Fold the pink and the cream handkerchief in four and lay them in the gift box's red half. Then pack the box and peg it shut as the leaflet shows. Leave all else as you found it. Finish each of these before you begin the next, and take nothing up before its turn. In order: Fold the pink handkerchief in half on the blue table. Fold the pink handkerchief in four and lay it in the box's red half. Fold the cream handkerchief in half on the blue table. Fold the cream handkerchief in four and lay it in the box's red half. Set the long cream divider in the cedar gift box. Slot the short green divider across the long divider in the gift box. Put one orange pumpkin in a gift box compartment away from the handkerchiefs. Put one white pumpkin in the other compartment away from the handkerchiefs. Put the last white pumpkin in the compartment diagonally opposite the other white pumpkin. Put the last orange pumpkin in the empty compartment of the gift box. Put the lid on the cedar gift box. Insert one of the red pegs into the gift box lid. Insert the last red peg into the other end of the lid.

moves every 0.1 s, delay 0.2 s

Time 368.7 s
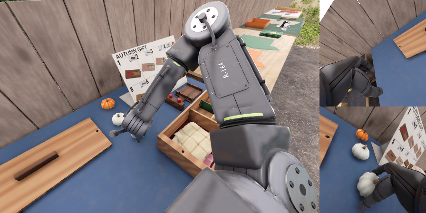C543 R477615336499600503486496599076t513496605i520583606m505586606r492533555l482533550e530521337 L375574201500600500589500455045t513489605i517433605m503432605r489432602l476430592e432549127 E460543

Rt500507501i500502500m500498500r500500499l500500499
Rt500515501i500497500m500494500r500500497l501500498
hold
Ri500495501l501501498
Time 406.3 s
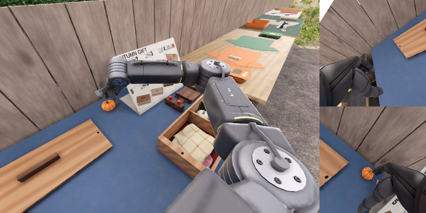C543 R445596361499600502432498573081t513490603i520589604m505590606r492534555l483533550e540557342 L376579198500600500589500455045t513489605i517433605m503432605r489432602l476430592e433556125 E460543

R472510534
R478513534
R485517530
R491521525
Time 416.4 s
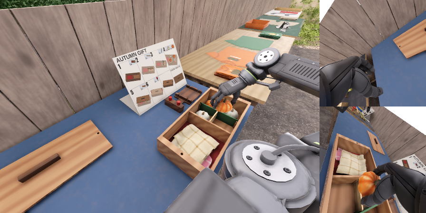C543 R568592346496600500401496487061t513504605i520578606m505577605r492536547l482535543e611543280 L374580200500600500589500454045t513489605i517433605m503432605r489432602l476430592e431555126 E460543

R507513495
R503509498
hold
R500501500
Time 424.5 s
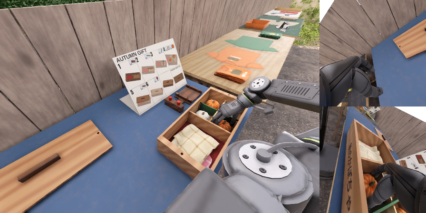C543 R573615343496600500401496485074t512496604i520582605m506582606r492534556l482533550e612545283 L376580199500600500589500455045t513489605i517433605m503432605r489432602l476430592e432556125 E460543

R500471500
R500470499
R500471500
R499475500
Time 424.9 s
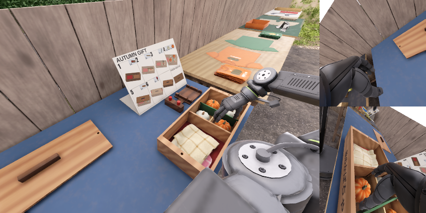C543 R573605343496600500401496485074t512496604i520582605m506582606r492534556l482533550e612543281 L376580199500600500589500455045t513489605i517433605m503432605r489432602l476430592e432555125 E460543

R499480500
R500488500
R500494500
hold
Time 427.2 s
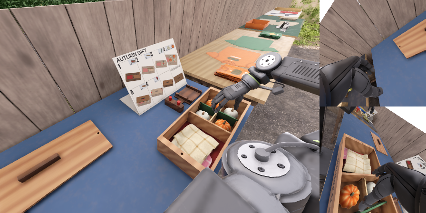C543 R567594345497600500401497485079t512494604i518584605m503587606r489587603l477586587e611542282 L376580199500600500589500455045t513489605i517433605m503432605r489432602l476430592e432556125 E460543

R455489510500508501500t500503500i500497500m500496500r500497500
R449490510500509501500m500496500l500499501
R445492510500510501500t500502500i500497500m500496500r500496500l500501500
R440493510500511501500t500499500i499500500m500501500l500498501
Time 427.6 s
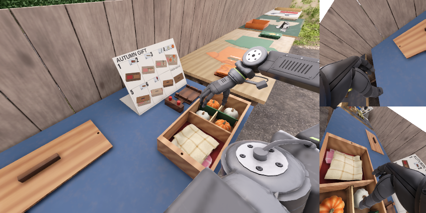C543 R550590350497600500400497495072t513498605i518581605m503583606r489583602l476584588e609541289 L376580199500600500589500455045t513489605i517433605m503432605r489432602l476430592e432556125 E460543

R437495508501512501500t500505501i500497501m500499500r500496500l500496502
R435496505501513501500t500502500i500498500m500497500l500497501
R434497501501513501500t500502500i500499500m500499500r500497500l500496502
R433498496500512501500t500497499i500502499r500500499l500499501
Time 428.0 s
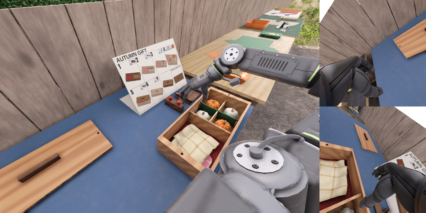C543 R531589352497600500400497507067t513500605i517579606m503582606r489579602l477580590e605543299 L376580199500600500589500455045t513489605i517433605m503432605r489432602l476430592e433556125 E460543

R433499492501512501500t500501499i500497499m500496499r500497500l500498501
R433500488501512501500t500502500m500496500
R434500485501513501500t500504500i500495500m500495500r500496500l500498501
R436500481500513502500t500505500i500497500m500495500
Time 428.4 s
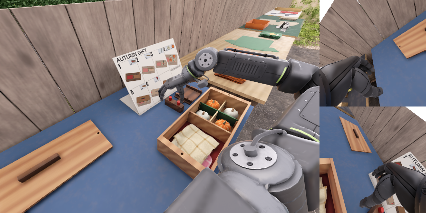C543 R508589350497600501402497521064t513501605i517576605m503578605r489576602l477577591e597549313 L376580199500600500589500455045t513489605i517433605m503432605r489432602l476430592e433555125 E460543

R437500478501513502500i500496501m500495500r500497500l500497501
R438501475501513502500t500504500i500497500m500496500l500498500
R439502472501513501500t500504500i500496500m500496500r500497500l500497500e436530536
R439502471500513501500t500502500i500499500m500499500e432515532
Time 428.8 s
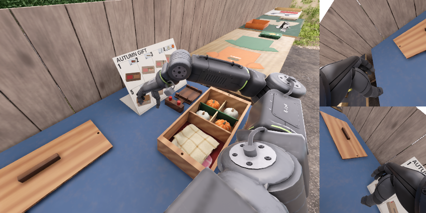C543 R485589344496600502407496536054t513505605i517572606m503573605r489573602l477574592e581564328 L376580199500600500589500455045t513489605i517433605m503432605r489432602l476430592e433555124 E460543

R440502470500512501500t500507500i500496500m500498500r500496500l500497500e432500528
R441503469500512501500t500502500i500498500m500497500l500498500e430491523
R442504469501512501500t500502500m500499500l500498500e427479517
R442504469501512501500t500506500i500496500m500496500e428466512
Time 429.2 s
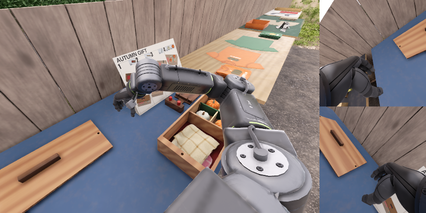C543 R464590333496600502413496550046t513510605i517568605m503570605r490569602l477570592e557567339 L376580198500600500589500455045t513489605i517433605m503432605r489432602l476430592e433556124 E460543

R443505469501511501500t500501500i500499500m500499500e427460505 Le499501500
R443506468500509500500m500499500e427462497
R443507468500507500500e429464490 Le500499500
R443508467e432465483
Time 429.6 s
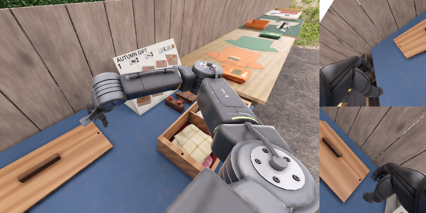C543 R440593321497600503422495562043t513512605i517567605m503568605r490568602l477570592e531555342 L376580198500600500589500455045t513489605i517433605m503432605r489432602l476430592e433556124 E460543

R444508468e435465476
R446509468e439466470
R447510469e442473466
R449511470e447488466
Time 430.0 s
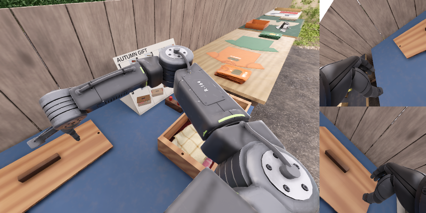C543 R423595312497600504423495564043t513512605i517567605m503568605r490568602l477570592e507542334 L376580198500600500589500455045t513489605i517433605m503432605r489432602l476430592e433555124 E460543

R452513472e452503468
R456516475e459513471
R461519479e464523474
R468523483e472534480
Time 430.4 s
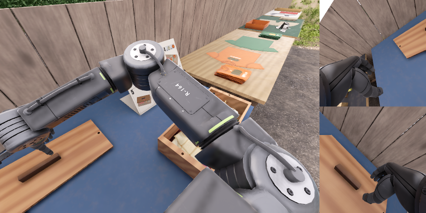C543 R405600302497600504423495564043t513512605i517567605m503568605r490568602l477570592e490541323 L376580199500600500589500455045t513489605i517433605m503432605r489432602l476430592e433555125 E460543

R477525487e480539486
R485525492e489538492
R493522496499500501500e494533496
R497517498e498526498 Le498503500
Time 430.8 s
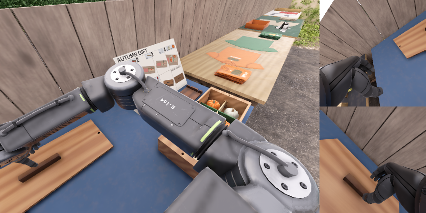C543 R395608297497600504423495564043t513511605i517567605m503568605r490568602l477570592e481552317 L376580199500600500589500455045t513489605i517433605m503432605r489432602l476430592e434555125 E460543

R500511499e501519500
hold
hold
hold
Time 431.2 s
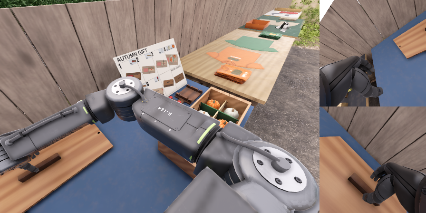C543 R394613297496600504423495564043t513511605i517567605m503568605r490568602l477570592e481559316 L376580199500600500589500455045t513489605i517433605m503432605r489432602l476430592e433556125 E460543

hold
hold
hold
R502499500
R503499500
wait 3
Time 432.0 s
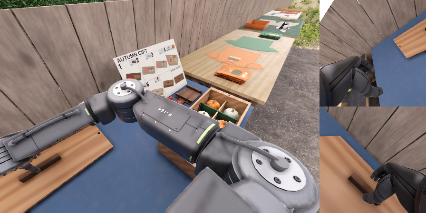C543 R394613298496600504424495564043t513511605i517567605m503568605r490568602l477570592e481559317 L375580200500600500589500454045t513489605i517433605m503432605r489432602l476430592e432555126 E460543

R501501500m500499500r500499500
R501504500r500498500l500499500
R502507500t500505500i500497500m500498500
R502509500t500502500i500498500m500498500r500498500l500498500
R502511500t500504500l500498500
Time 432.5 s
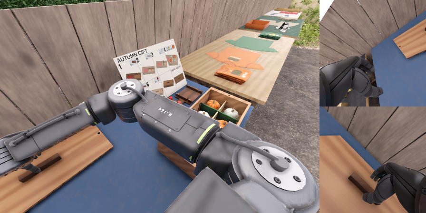C543 R394614298496600504424495564042t513512605i517567605m503567605r490567602l477569592e481560317 L375580200500600500589500454045t513489605i517433605m503432605r489432602l476430592e432555126 E460543

R502512500t500508499i500495500m500497500r500498500l500498500e500511499
R502512500t500502500i500499500m500499500e499512498
R501510500t500499500i500499500m500499500l500499500
R501506500
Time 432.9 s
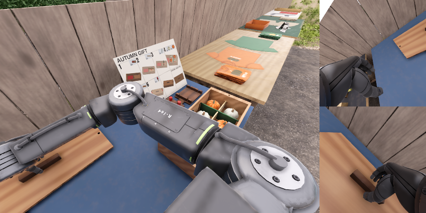C543 R395618298496600503424495564032t513519604i517563605m503564605r490565602l477567592e481563317 L375580200500600500589500454045t513489605i517433605m503432605r489432602l476430592e432556126 E460543

R501504500
hold
hold
hold
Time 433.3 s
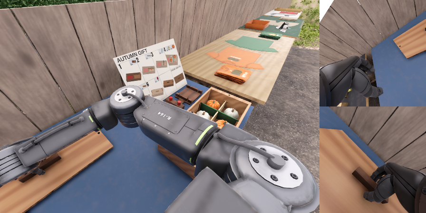C543 R394620298496600503424495564036t513516605i517563605m503564605r490565602l477566592e481564317 L375580200500600500589500454045t513489605i517433605m503432605r489432602l476430592e432555126 E460543

Rt500503500i500497500m500497500r500497500l500497500
Rt500505500m500498500
Rt501516497i500492499m500496499r500497500l500497500
Rt500504499i500497499m500498499
Rt499500500i500498500m500497500r500497500l500497500
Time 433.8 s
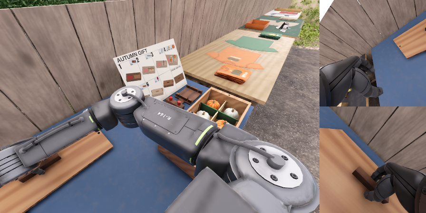C543 R394620298496600504424495564023t513524604i517559605m503561605r490562602l477563592e481564317 L375580200500600500589500454045t513489605i517433605m503432605r489432602l476430592e432555126 E460543

Rt499497501m500500501r500494500l500494500
Rt501508498i500494499m500498500
Rt502520493i500489497m500496498
R502500500t502520493i500488497m500495498
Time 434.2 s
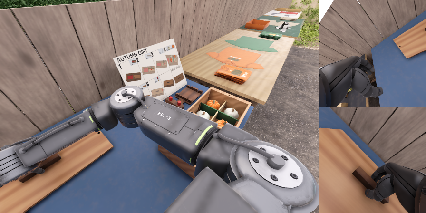C543 R394620298496600504424495564023t513524604i517559605m503560605r490557602l477558592e481564317 L375580200500600500589500454045t513489605i517433605m503432605r489432602l476430592e432555126 E460543

Rt503524489i500485495m500494498
Rt503525488i500483494r500494498
Rt503526487i499481493m500493498l500498500
Rm500492498l500497500
Ri499480493
Rt503526487
hold
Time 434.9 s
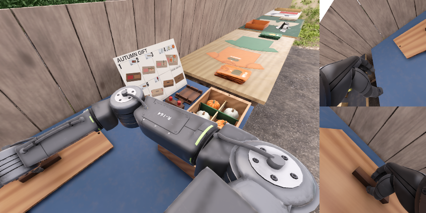C543 R395620298496600504424495564014t513530603i517556605m503556604r489555602l476554592e481565317 L375580200500600500589500454045t513489605i517433605m503432605r489432602l476430592e432555126 E460543

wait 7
R501499500
R501498500
R501496500
R501495500
R501493500
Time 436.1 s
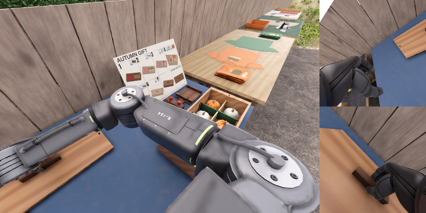C543 R395620298497600503424495564014t514529603i517556605m503556604r489555602l476554592e481564317 L375580200500600500589500454045t513489605i517433605m503432605r489432602l476430592e432555126 E460543

R501492499
R502491499
R502490500t501527486
R502489500
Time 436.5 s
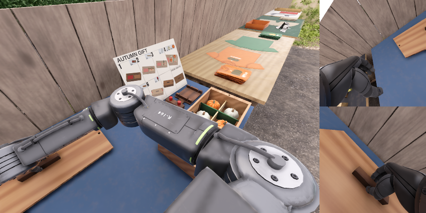C543 R395618298496600503424495564014t514529603i517556605m503555604r489554602l476554592e481563317 L375580200500600500589500454045t513489605i517433605m503432605r489432602l476430592e432555126 E460543

R501489500
R501489500
R501490500
R501491500
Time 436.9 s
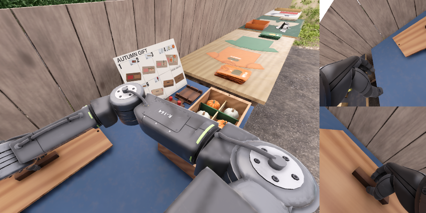C543 R395614298496600503424495564014t514529603i517556605m503555604r489554602l476554592e481562317 L375580200500600500589500454045t513489605i517433605m503432605r489432602l476430592e432555126 E460543

R502493499
R502495499
hold
hold
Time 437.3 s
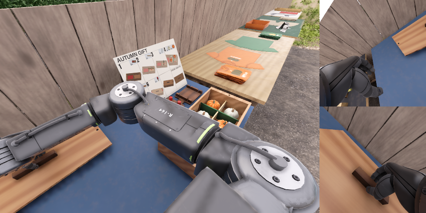C543 R395613298496600503424495564014t514529603i517556605m503555604r489554602l476554592e482561318 L375580200500600500589500454045t513489605i517433605m503432605r489432602l476430592e432555126 E460543

R501498500
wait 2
R502497500
R503495499
R504491498
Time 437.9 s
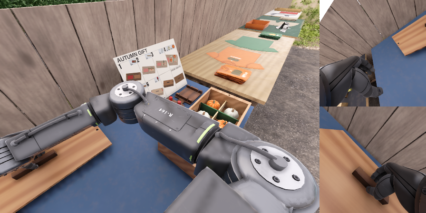C543 R395613298496600503424495564014t514529603i517556605m503555604r489554602l476554592e482561317 L375580200500600500589500454045t513489605i517433605m503432605r489432602l476430592e432555126 E460543

R506487498
R508483497e503483504
R511480497e505475505
R515478497e505469505
